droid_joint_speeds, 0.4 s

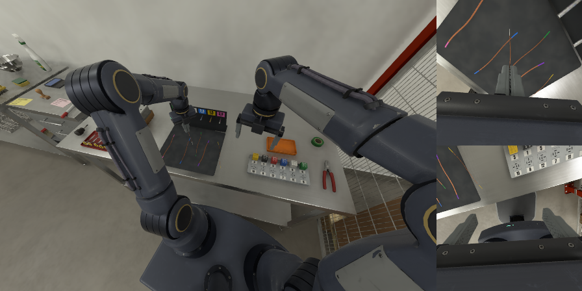R joints -54 29 -11 81 -9 84 46, 374 49 1159, 0 0 -100, 0 -100 0, 110. L joints 10 20 -13 95 -17 58 42, 436 393 995, 0 0 -100, 83 -56 0, 1. Torso joints 541. Camera 39 32 1546, 54 25 -80, 42 -91 0

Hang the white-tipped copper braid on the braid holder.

[0.00, 0.00, 0.00, 0.00, 0.00, 0.00, 0.00, 0.00, -0.07, 0.18, -0.13, -0.27, 0.11, 0.09, 0.63, 0.96, 0.000]
